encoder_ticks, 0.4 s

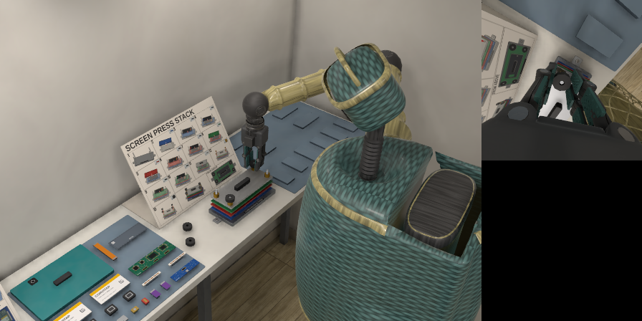R joints 108 71 69 130 92 83 143, 552 -324 102, 0 0 -100, -100 -7 0, 28. Torso joints 645. Base. Camera -268 1083 1306, 43 -68 -59, -85 -53 1
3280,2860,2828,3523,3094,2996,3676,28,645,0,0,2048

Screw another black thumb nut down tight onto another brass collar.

3282,2859,2826,3522,3096,2997,3455,43,645,0,0,2048
